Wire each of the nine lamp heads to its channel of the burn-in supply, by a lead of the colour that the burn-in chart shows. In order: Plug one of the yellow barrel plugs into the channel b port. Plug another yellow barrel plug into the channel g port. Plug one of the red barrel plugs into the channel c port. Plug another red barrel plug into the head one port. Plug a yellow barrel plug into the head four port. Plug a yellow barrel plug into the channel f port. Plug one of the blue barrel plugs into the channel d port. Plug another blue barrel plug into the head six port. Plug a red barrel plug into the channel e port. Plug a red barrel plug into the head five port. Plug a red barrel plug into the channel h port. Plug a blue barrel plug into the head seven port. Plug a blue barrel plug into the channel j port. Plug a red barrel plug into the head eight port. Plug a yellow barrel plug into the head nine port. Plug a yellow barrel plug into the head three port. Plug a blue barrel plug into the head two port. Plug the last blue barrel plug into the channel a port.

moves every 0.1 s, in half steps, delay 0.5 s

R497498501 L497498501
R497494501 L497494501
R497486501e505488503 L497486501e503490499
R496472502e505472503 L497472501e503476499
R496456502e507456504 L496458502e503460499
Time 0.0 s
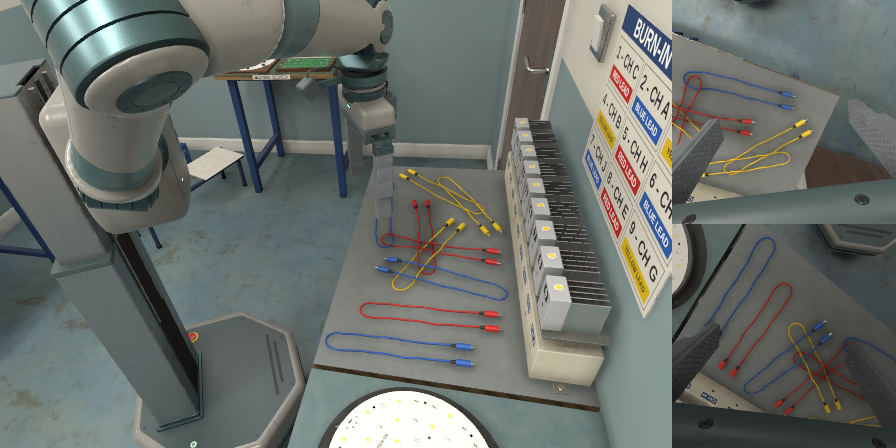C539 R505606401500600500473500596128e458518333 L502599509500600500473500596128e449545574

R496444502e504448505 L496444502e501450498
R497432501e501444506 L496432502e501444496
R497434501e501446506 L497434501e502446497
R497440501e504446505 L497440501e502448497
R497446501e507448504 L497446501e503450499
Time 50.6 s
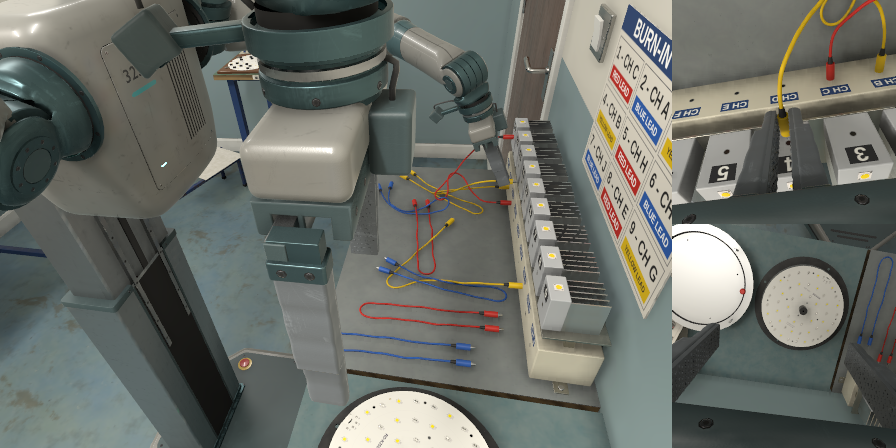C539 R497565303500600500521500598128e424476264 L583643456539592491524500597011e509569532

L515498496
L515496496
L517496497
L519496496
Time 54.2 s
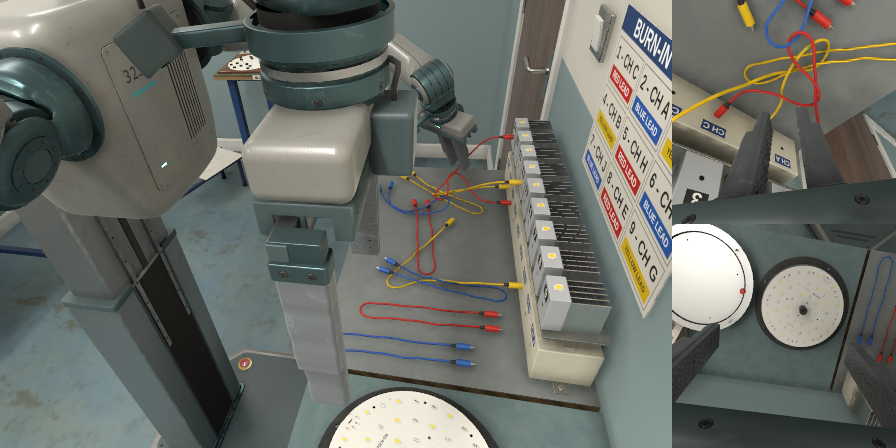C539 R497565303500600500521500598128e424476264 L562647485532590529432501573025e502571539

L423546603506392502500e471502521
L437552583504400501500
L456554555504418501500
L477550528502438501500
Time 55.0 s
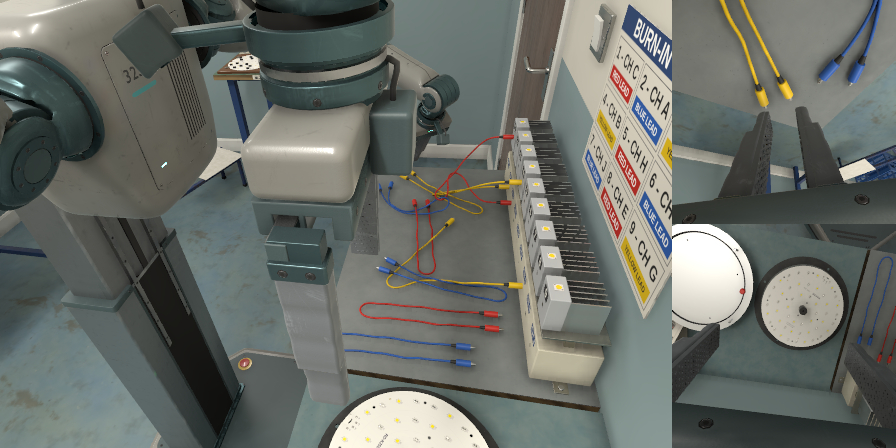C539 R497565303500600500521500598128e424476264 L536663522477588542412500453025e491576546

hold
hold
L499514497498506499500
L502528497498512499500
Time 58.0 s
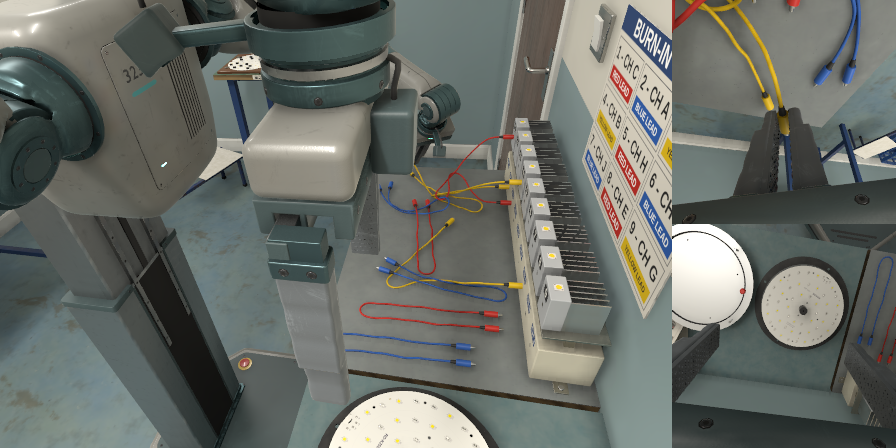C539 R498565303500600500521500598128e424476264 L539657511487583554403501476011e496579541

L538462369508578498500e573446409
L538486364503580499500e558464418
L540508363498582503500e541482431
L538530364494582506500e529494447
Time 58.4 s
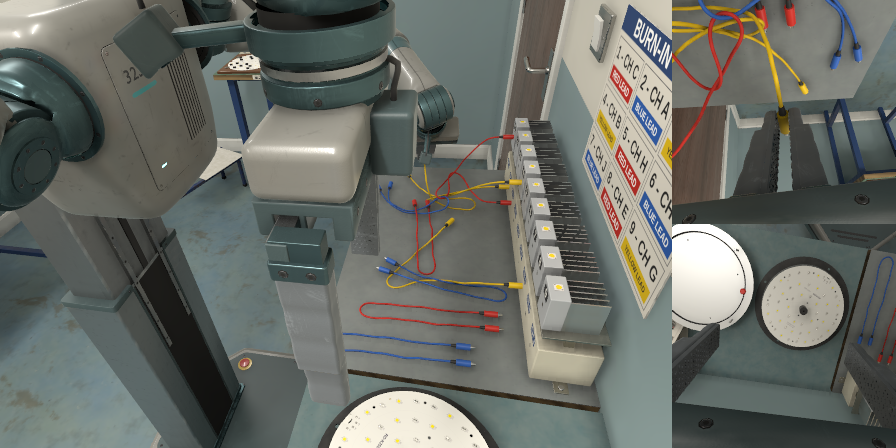C539 R497565303500600500521500598128e424476264 L544643493510577564401501514011e510572530

L536546368492580509500e520502460
L533560373489576512500e513508470
L532570377489574517500e505522479
L531580383489570519500
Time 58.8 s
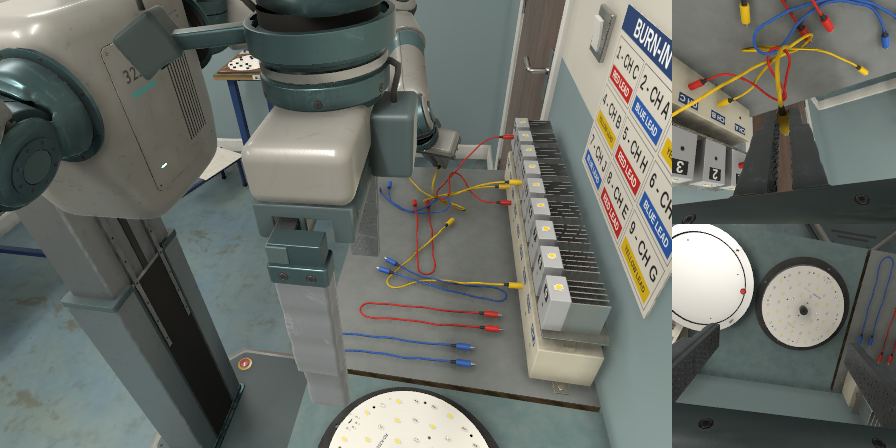C539 R497565303500600500521500598128e424476264 L551638470539573556418500557011e523562515

L529586389491568520500
L532580403492562519500
L535572420496556517500
L545560441497548512500e507502478
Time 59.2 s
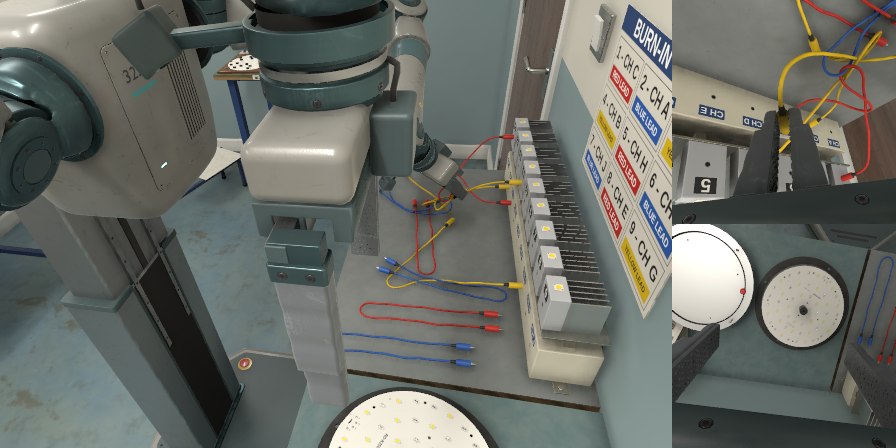C539 R497565303500600500521500598128e424476264 L558646448555578531452499588011e528562506

L552548458497544508500
L555534472497538505500
L549524485498532503500
L534514492499520502500
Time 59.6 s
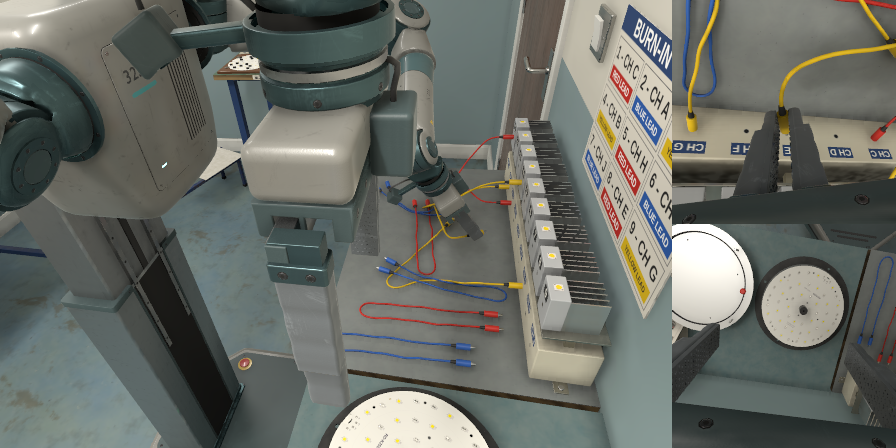C539 R497565303500600500521500598128e424476264 L563660429552585507489499599011e529566502

hold
hold
hold
hold
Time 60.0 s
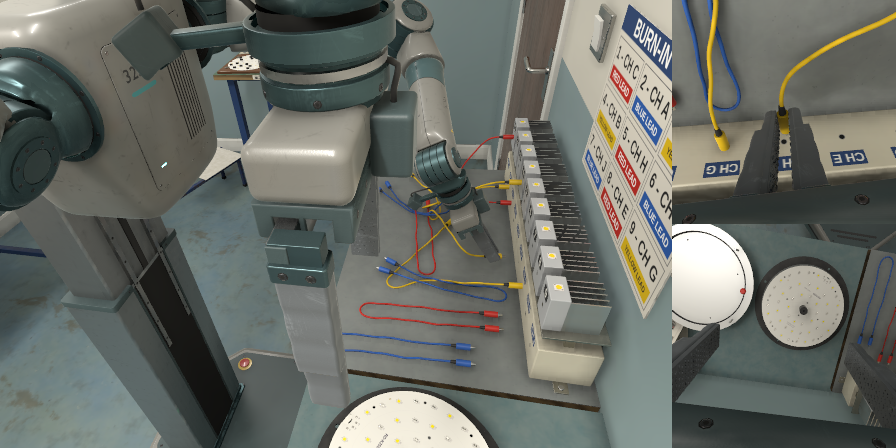C539 R497565303500600500521500598128e424476264 L572669422548587493515499599011e530566499

hold
hold
hold
L498500503
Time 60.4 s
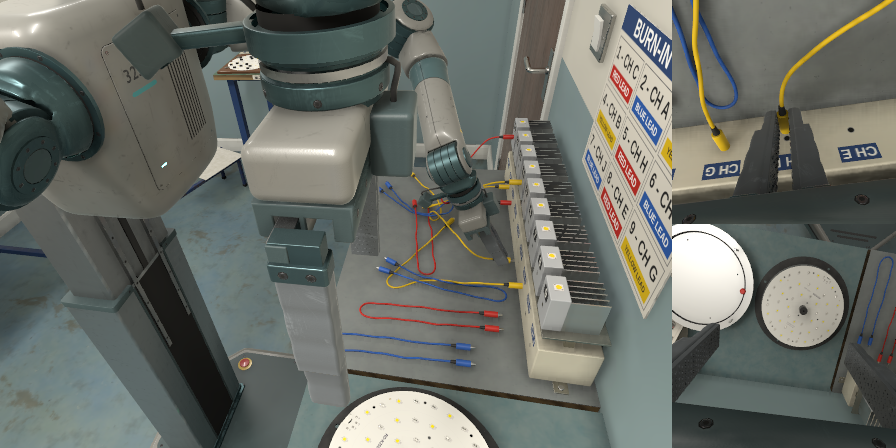C539 R497565303500600500521500598128e424476264 L575670421547588490521500598011e530566499

hold
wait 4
L504498498
L511498495501500503500
L513498495
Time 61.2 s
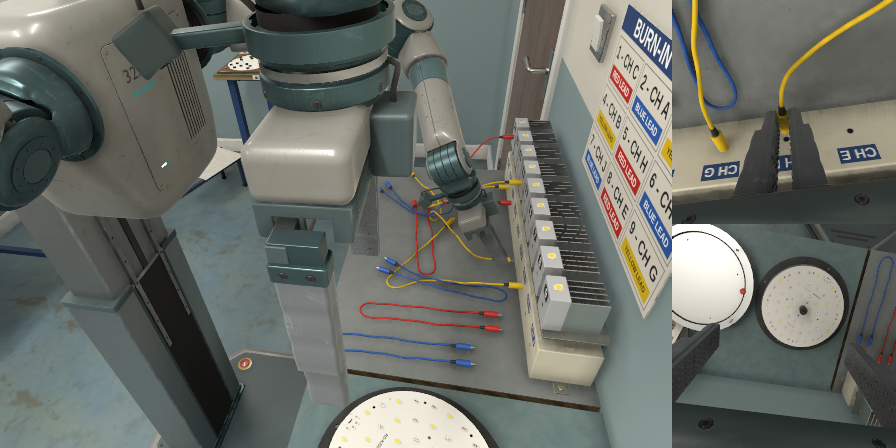C539 R497565303500600500521500598128e424476264 L575670421547588490521500598011e530566499

L513498495
L514498497
L514496497
L517496497
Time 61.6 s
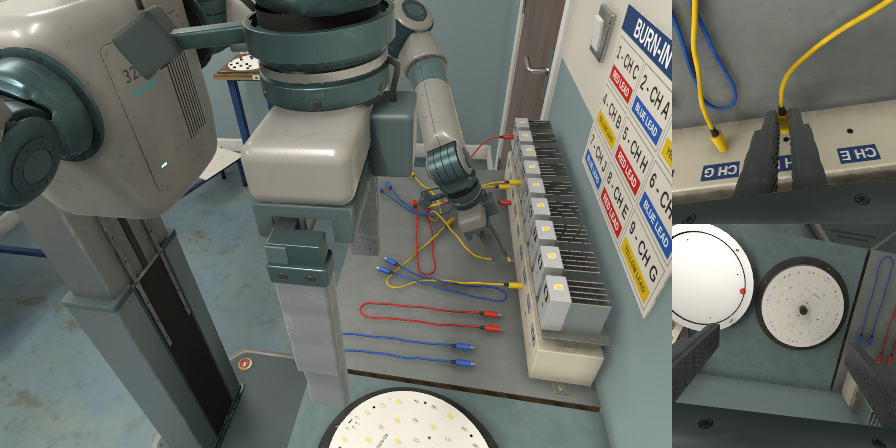C539 R497565303500600500521500598128e424476264 L576670421547588490521500598011e530566499

L519494496
L521494497
L522494496
hold
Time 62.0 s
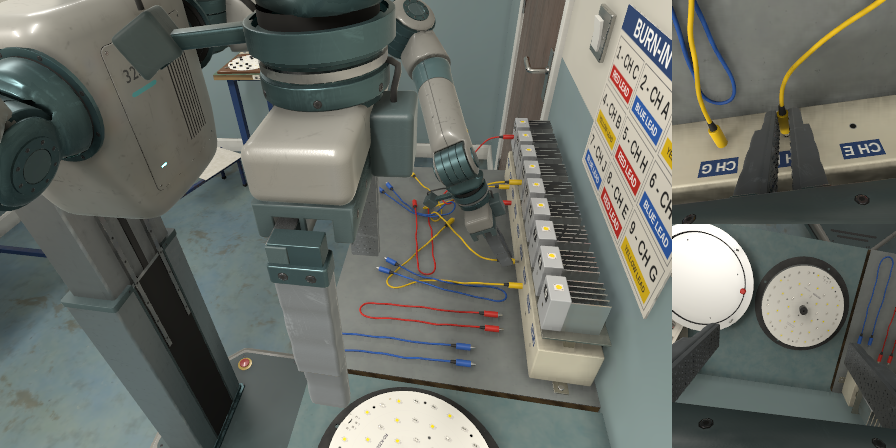C539 R497565303500600500521500598128e424476264 L578670420546588490521500598011e531566497

L517496497
L503496499e501498498
L496498502
L493498503
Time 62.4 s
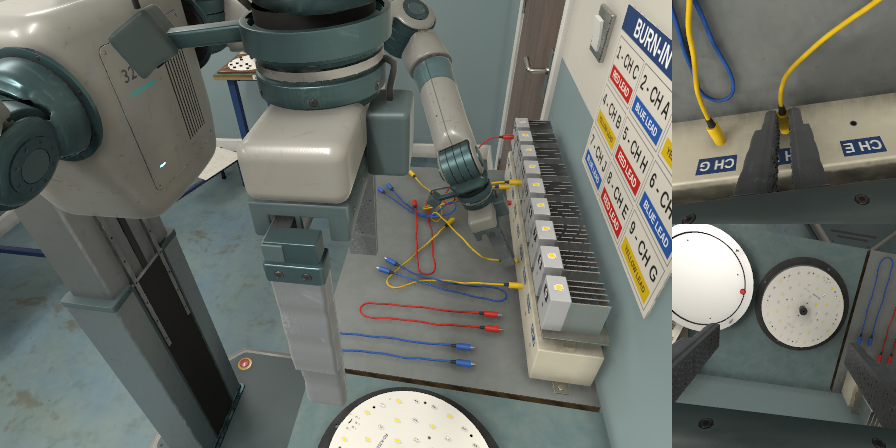C539 R497565303500600500521500598128e424476264 L579670420544589491521500598011e531565496

hold
hold
hold
L494498501500500500511
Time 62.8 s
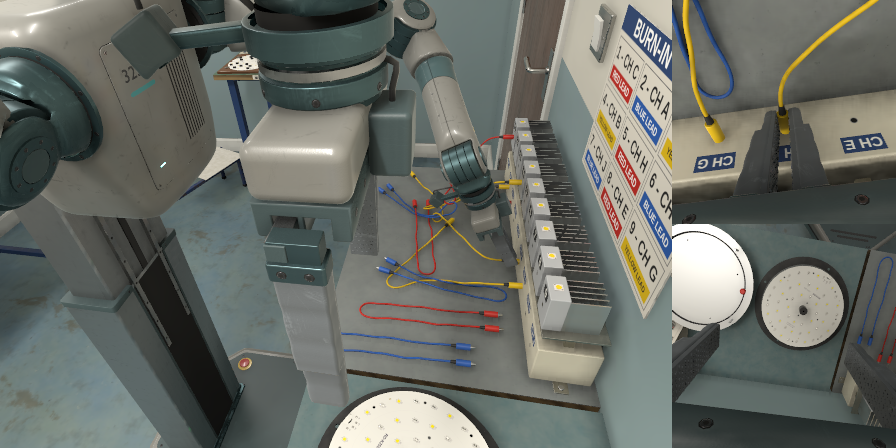C539 R497565303500600500521500598128e424476264 L580670420544589491521500598011e531565496

hold
hold
hold
L493490503
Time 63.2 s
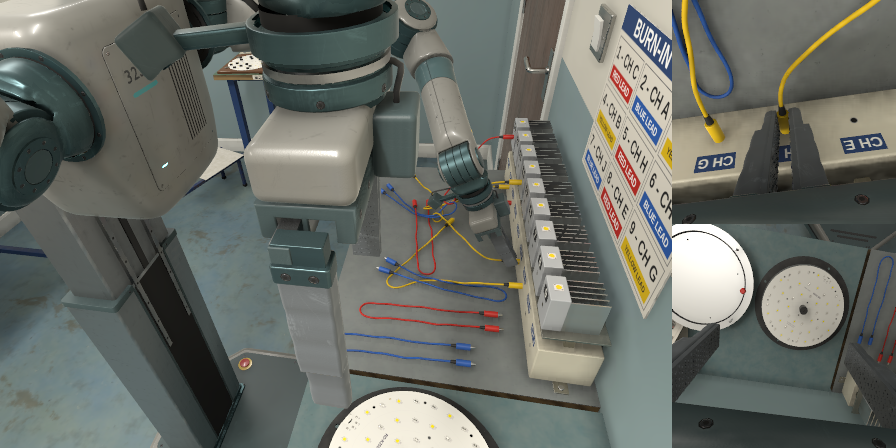C539 R498565303500600500521500598128e424476264 L580670420546588490521500598011e531565496

L482472505
L467458509500508500500
L453450509498520499500
L440458510498540499507e486460553
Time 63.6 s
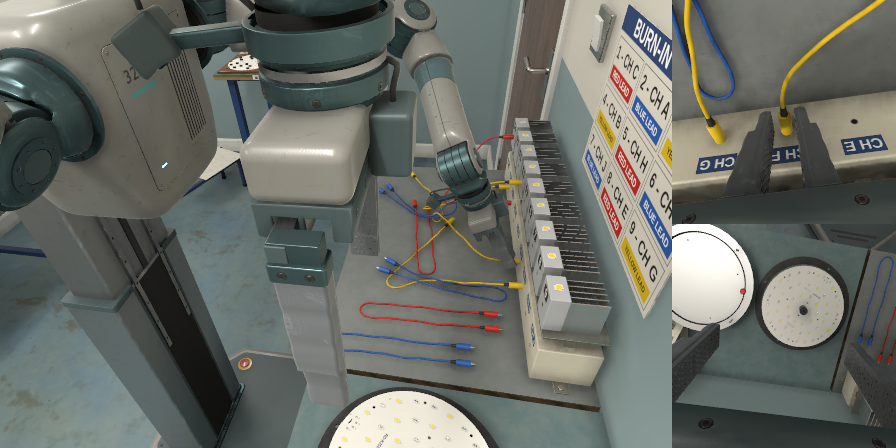C539 R497565303500600500521500598128e424476264 L579670420546588490521500598022e531565496

L428470510498562499500e480454566
L418482510500582500500e477450566
L411488510500596500500e476442564
L408490511498602499500e485428540
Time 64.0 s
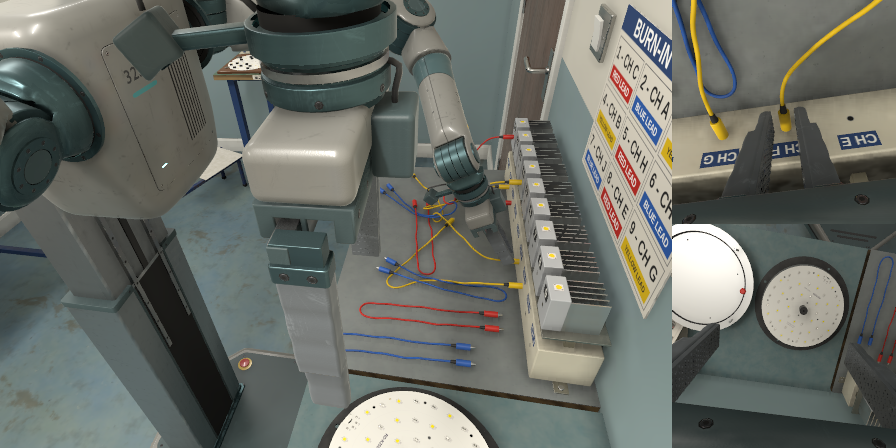C539 R498565303500600500521500598128e424476264 L577667420546588490522500598022e531563499

Re508494503 L408490508497606501500e500406507
L422492508497594501500e514398476
L445492506499570502500e520414460
L463494504500550500500e518438459
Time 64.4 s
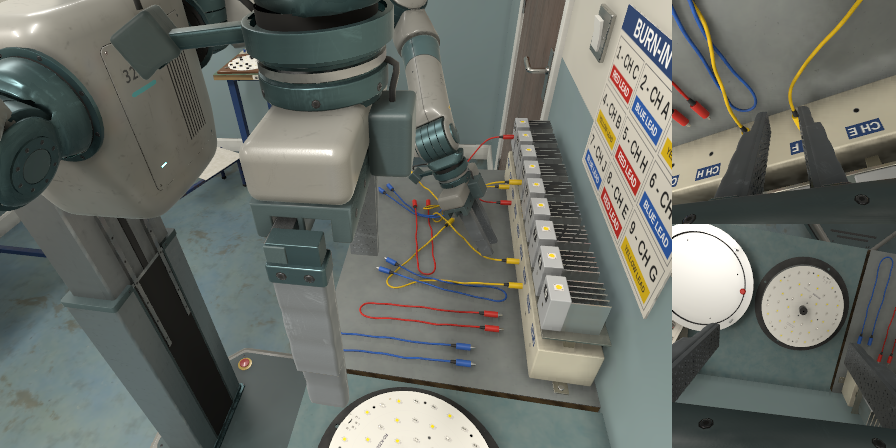C539 R497565303500600500521500598128e424476264 L566661422541588476551500586029e527556509

L473494504500538500500e512462472
L473498504500536500500e507482483
L473498504500534500500e504490491
L473498504500534500500e501498498
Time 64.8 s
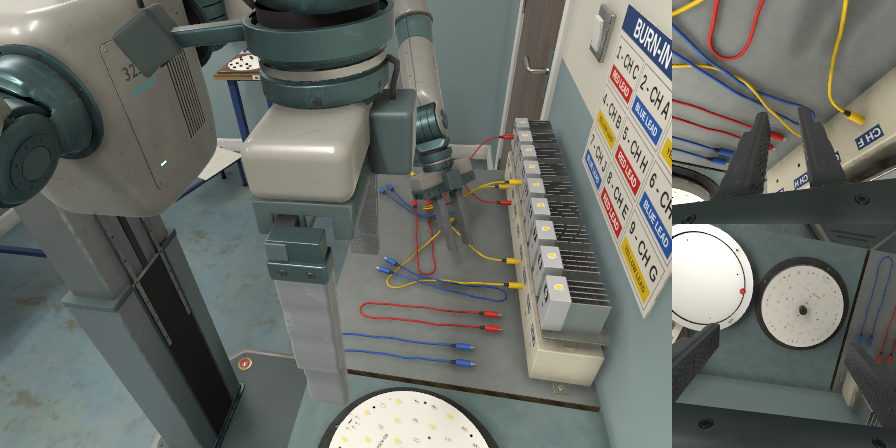C539 R497565303500600500521500598128e424476264 L551660423521587456591500542029e526543514

L473498501500536500500e496520509
L471498500499540502500e487540530
L468498498497542501500e480562544
Re506498502 L468498500497542501500e476568546
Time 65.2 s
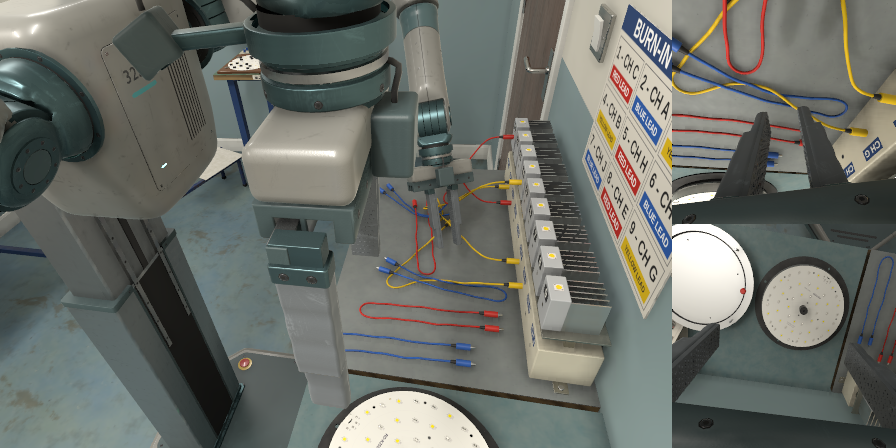C539 R497565303500600500521500598128e424476264 L546659423508587452599500516029e527536511

L466498504497546501500e478572536
L458498505497564501500e485572519
Re508504498 L443500505497584501500e500558493
L433502506497600501500
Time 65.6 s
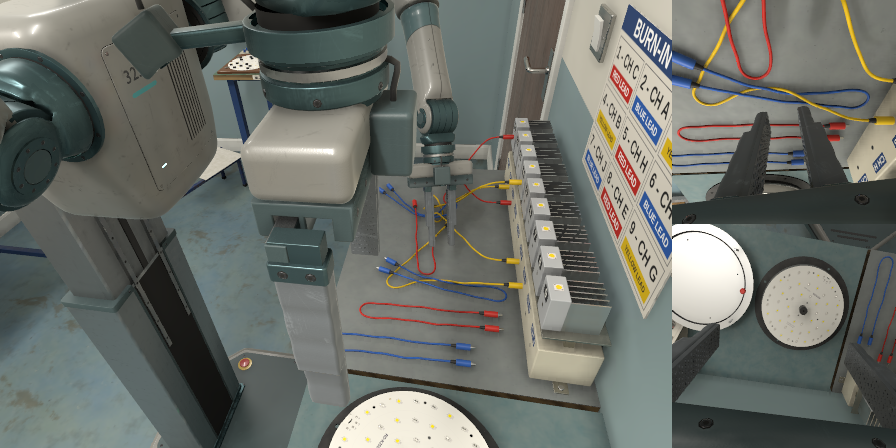C539 R497565303500600500521500598128e424476264 L542659424498587451600500495029e527538512

L429502505497606501500
L426502506499606502500e534520431
L424504509499606502500e539514418
L423506511499606502500e539510410
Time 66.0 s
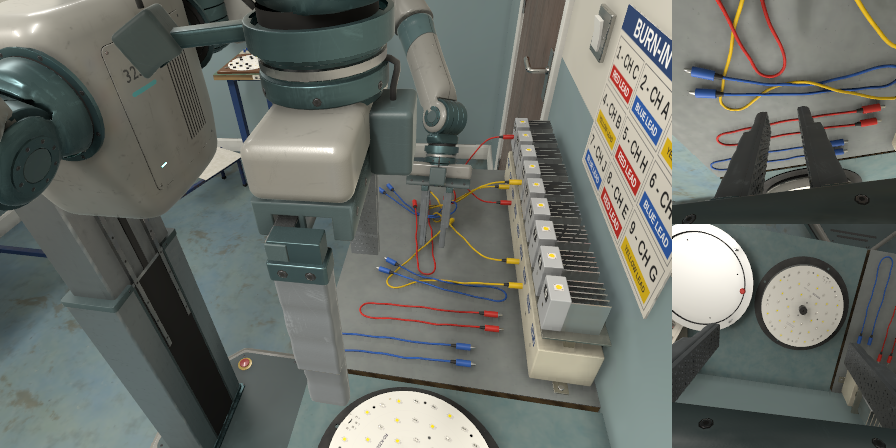C539 R497565303500600500521500598128e424476264 L536659424484587453594500467029e523549519

L427510511499604502500e537514402
L438522509502598501500e534518395
L456536509502586501500e529524396
L475542505502568501500
